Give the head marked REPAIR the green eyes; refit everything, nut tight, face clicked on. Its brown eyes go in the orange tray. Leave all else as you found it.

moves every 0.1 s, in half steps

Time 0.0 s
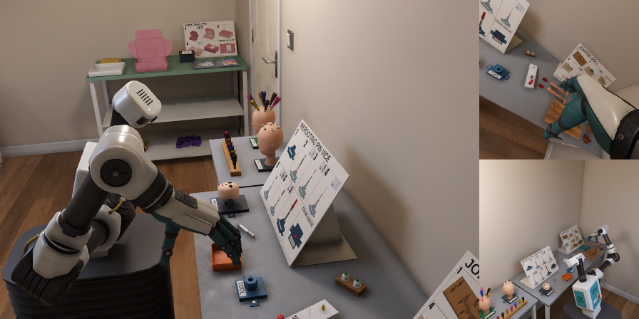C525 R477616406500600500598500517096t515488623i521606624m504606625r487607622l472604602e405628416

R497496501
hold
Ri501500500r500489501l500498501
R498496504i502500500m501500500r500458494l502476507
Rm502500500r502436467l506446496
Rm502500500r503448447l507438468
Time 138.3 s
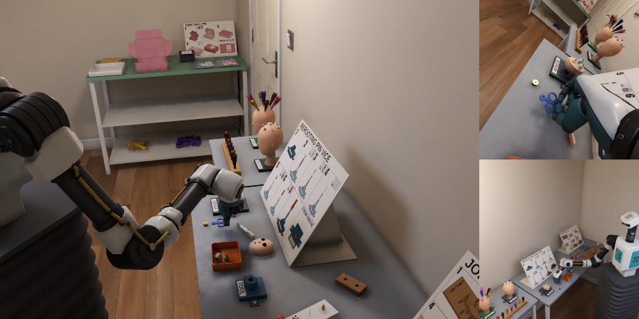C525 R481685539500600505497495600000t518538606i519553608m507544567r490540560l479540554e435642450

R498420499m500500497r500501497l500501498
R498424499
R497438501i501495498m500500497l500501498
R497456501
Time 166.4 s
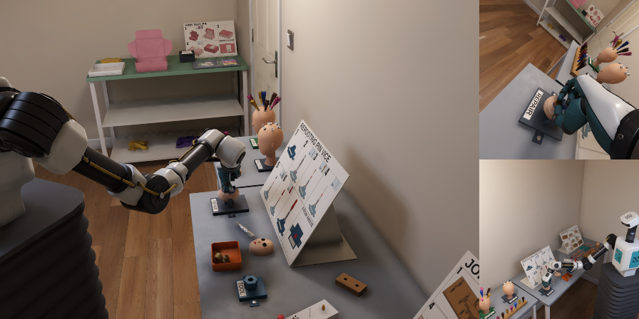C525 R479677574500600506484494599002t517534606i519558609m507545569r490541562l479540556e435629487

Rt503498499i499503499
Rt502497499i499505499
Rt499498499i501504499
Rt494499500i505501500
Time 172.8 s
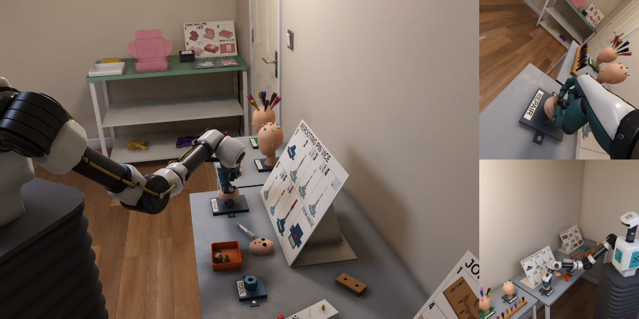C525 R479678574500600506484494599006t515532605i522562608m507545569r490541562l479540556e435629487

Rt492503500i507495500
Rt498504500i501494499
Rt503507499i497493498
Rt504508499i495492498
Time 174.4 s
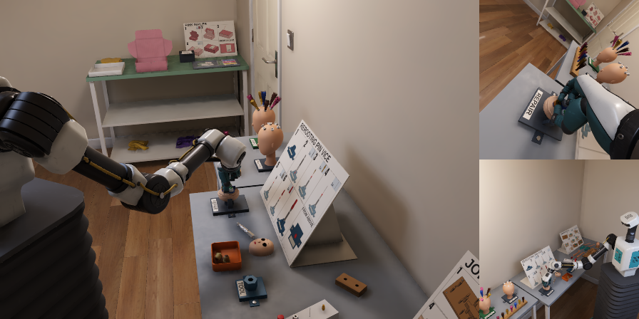C525 R479677574500600506484494599002t519534606i518558609m507545569r490541562l479540556e435629487

Rt502497500i499504500
Rt501498500
Rt499499500i501502500
Rt498500500
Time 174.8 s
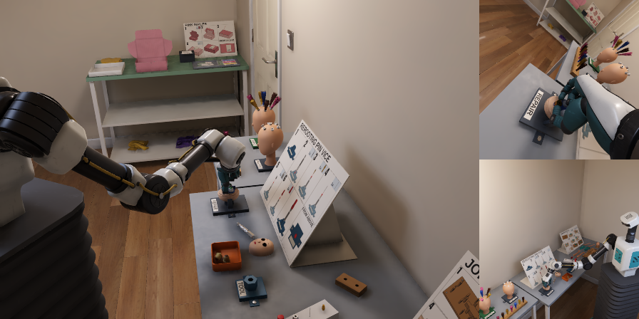C525 R479678574500600506484494599007t520531606i518563608m507545569r490541562l479540556e435629487

Rt501500500i499500500
Rt500499500i499500500m500500502r500500501
Rt498498501i499501500m499499505r500500502l500500502
Ri500501499
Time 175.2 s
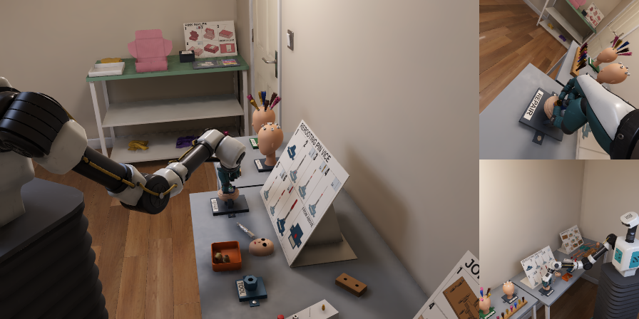C525 R479678574500600506484494599008t519530606i518563608m506544572r490541563l479540557e435629487

Rt498505500i501494499r500499503l500499503
Ri501495500m500500501
Ri500495500
Rt500498500i500499500
Rt500500499i500497498m500500499
Rt501503498i501495497m500500497r500500497l500500497
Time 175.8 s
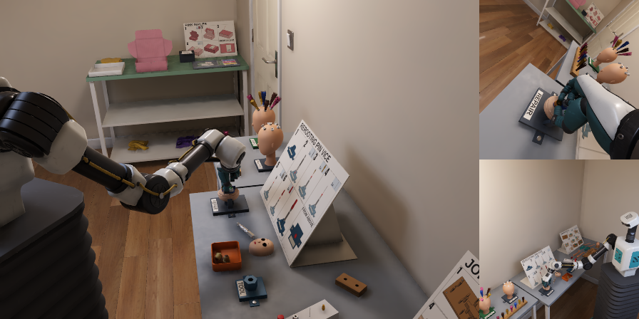C525 R479677574500600507484494599004t517533606i518559608m506543573r490540566l479539559e435629487

Rl501500497
Rt501504498i501495498m500500497
Rm500500497r500500497l501501498
Rm500500497l500500498
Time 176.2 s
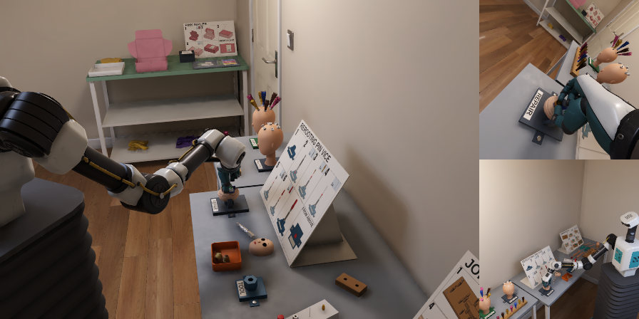C525 R479678574500600506484494599002t518534606i519558607m506543570r490540562l479540556e435629487

Rm500500497r500500497l500500498
Rm500500497r500500497l500500498
hold
Rm500500497r499501497l500501498
hold
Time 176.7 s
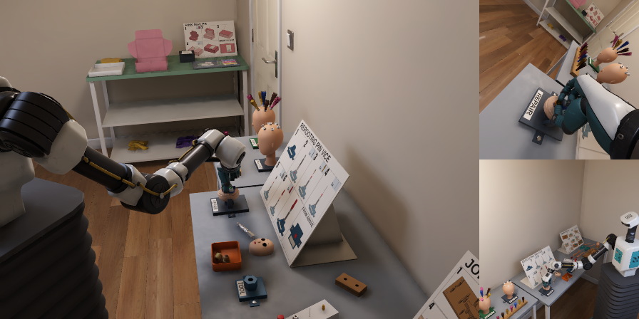C525 R479678574500600506484494599002t518534606i518558608m506544565r490541558l479540553e435629487

hold
Rm500501498r500501499l500501499
hold
hold
Rr500501499
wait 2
Rt501504498i501497498m500500501r500500501l500500501
Rt500499500i500503500m500500502r500499502
Rt500498500i501505500m500500503r500499503l500499502
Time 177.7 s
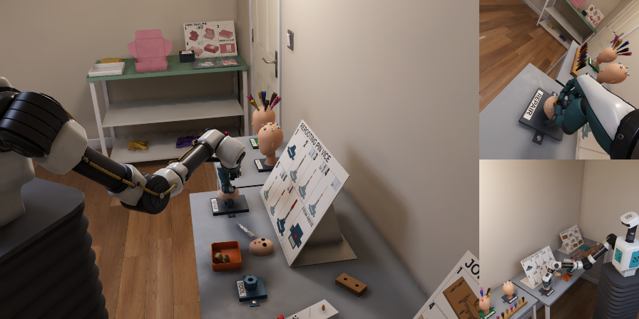C525 R479678574500600506484494599003t518534606i519559608m506544564r490542557l478542552e435629487

Rt497498500i503504500l501499502
Rt493500500i506501500m500500502r500500502l501499502
Rt490501500i508497500m500500502r500500502
Rt491502500i507496500l500500501
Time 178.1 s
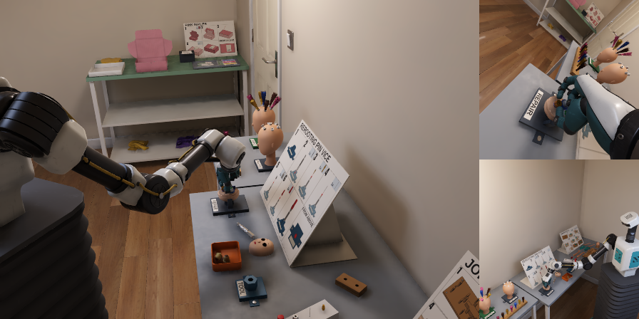C525 R479677574500600506484494599006t513532606i523563608m506544566r490541560l479540554e435629487

Rt496503500i503495500m500500502l500500501
Rt501506499i498494499r500500501l500500501
Rt504508498i495492498
Rt505506499
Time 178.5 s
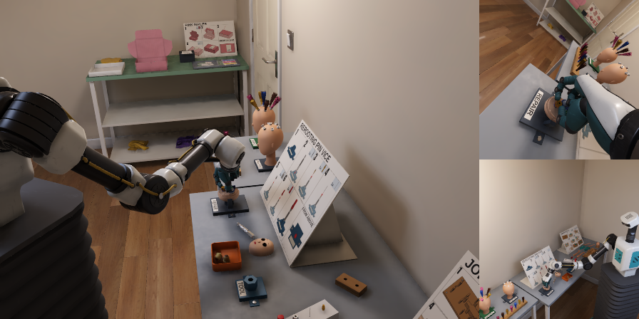C525 R479677574500600507484494599000t509536606i527556607m506544568r490541561l478540555e435629487

Rm500500501r500500501l501500501
Rt505504498i497495497
Rt505504497
Rt506504497i496495496
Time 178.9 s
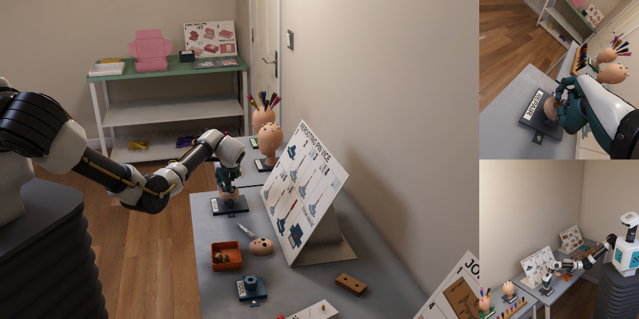C525 R479677574500600507484493599000t511536607i525557609m506544569r490541562l479540556e435629487

Rt506505497i496495496
Rt506505497i496495497
Rt505506497i497495497
Rt505506497
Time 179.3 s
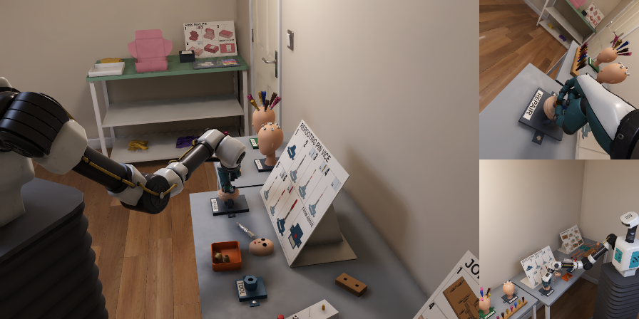C525 R479677574500600506484494599002t516534606i519558608m506544569r490541562l479540556e435629487

Rt502499500i499500500
Rt502498499i500503499
Rt501497499i499505499
Rt499498499i501504499
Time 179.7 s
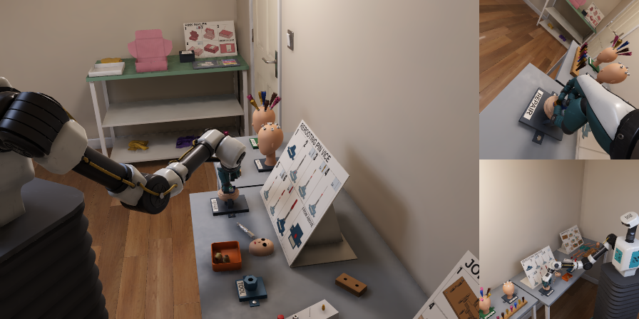C525 R479678574500600506484494599005t519532605i518561607m506544569r490541562l479540556e435629487

Rt495500500i505502500
Rt490501500i509498500
Rt489502500i509496500
Rt493503500i505495500
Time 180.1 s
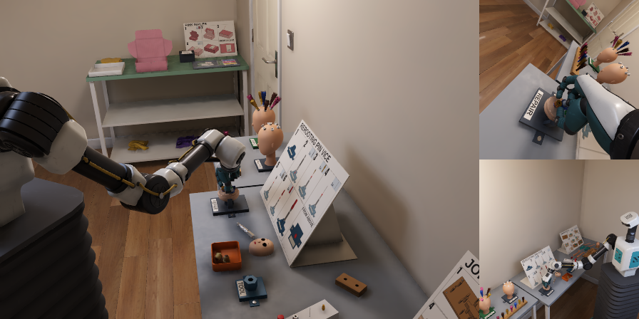C525 R479678574500600506484494599005t510533605i526561607m506544569r490541562l479540556e435629487

Rt499505500i500494499
Rt503508499i496493498
Rt505508499i496493498
Rt505505499
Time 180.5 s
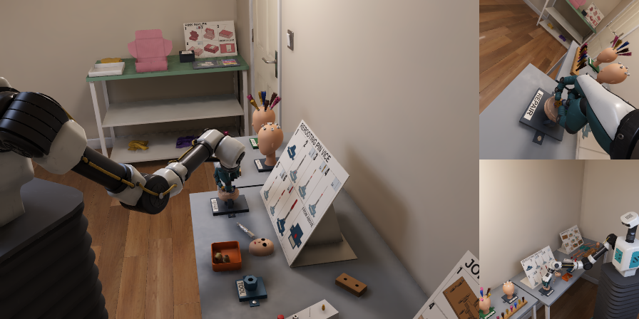C525 R479677574500600507484493599000t510536606i526556607m506544569r490541562l479540556e435629487

Ri497495498
Rt505504497i496495497
Rt506504497i496496497
Rt507504497i496496497
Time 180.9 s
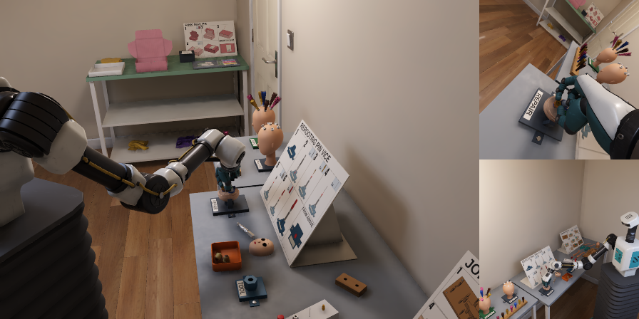C525 R479677575500600507484493599000t512535606i524557608m506544569r490541562l479540556e435629487

Ri496495497
Rt506506497i496495497
Rt505506497
hold
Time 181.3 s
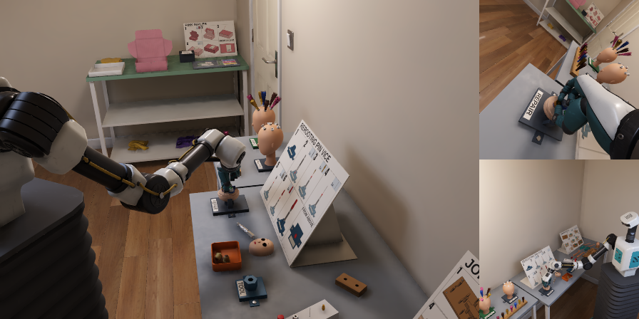C525 R479677574500600506484494599002t517534606i518558608m506544569r490541562l479540556e435629487

Rt502499499i500502500
Rt501498499i499505500
Ri500505500
Rt496499500i503503500
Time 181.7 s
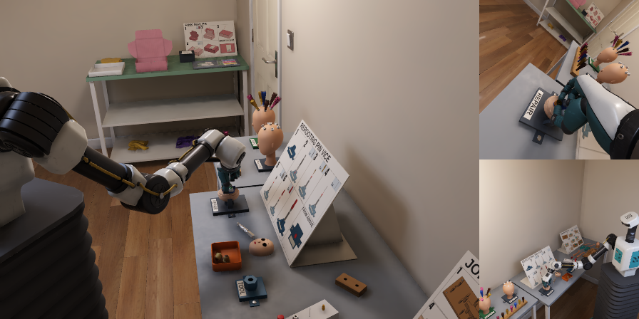C525 R479678574500600506484494599006t519532605i518562608m506544569r490541562l479540556e435629487

Rt492500500i508499500
Rt489501501i510497500
Rt491502500i507495499
Rt497504500i502495499
